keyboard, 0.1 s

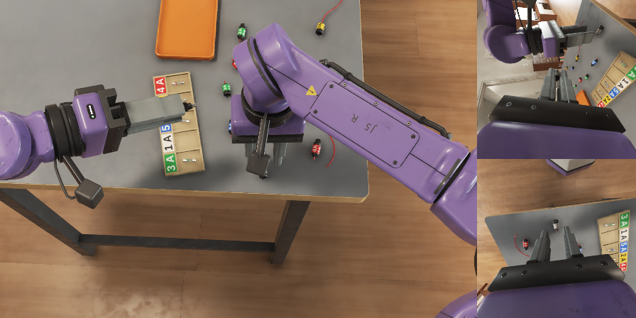R 38 719 286, 0 99 -13, -100 0 -2, 28. L -87 607 304, 89 28 36, -31 95 4, 11. Camera 769, 0 93 36, 100 0 0

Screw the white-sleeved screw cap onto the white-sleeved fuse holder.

L> k11 q3 l4 x11
